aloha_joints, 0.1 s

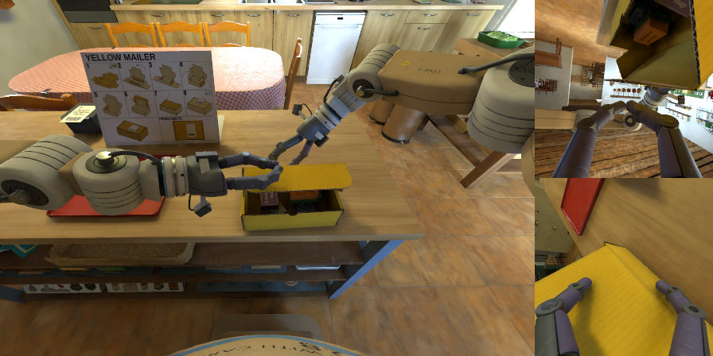R joints 103 9 -118 53 -40 57 -147, 493 -38 101, -18 63 -75, 52 -59 -62, 94, tips 0 -55 146, 0 55 146. L joints 91 45 -97 137 -8 -23 9, 357 -11 220, 35 -90 -25, 90 40 -16, 0, tips 0 11 146, 0 -5 147. Torso joints 461. Base. Head 0 48. Camera 105 1 478, 66 0 -75, 0 -100 0
[1.588, 0.788, -1.699, 2.387, -0.144, -0.410, 0.158, 0.00, 0.000, 0.011, 0.146, 0.000, -0.005, 0.147, 1.797, 0.150, -2.059, 0.919, -0.703, 0.992, -2.572, 0.74, 0.000, -0.055, 0.146, 0.000, 0.055, 0.146, 0.461, 0.000, 0.000, 0.000, 0.000, 0.839]

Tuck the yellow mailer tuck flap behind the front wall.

[1.529, 0.647, -1.696, 2.380, -0.118, -0.638, 0.141, 0.00, 0.000, 0.006, 0.146, 0.000, -0.004, 0.147, 1.797, 0.150, -2.058, 0.920, -0.703, 0.991, -2.573, 0.74, 0.000, -0.055, 0.146, 0.000, 0.056, 0.146, 0.461, 0.000, 0.000, 0.000, 0.000, 0.838]
